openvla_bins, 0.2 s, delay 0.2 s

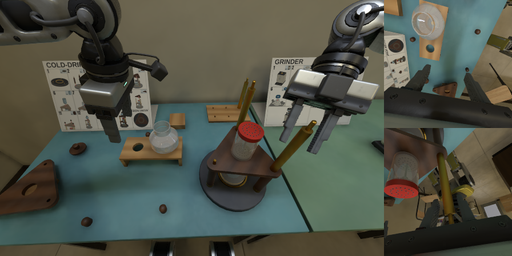R 203 26 272, -35 93 14, 85 38 -37, 38. L -163 -10 332, -17 68 71, 1 72 -69, 74. Base. Head 0 46. Camera 495, 0 -69 -72

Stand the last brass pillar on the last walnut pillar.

128 120 119 128 128 128 89 128 128 128 128 128 128 172 128 128 128 128 128
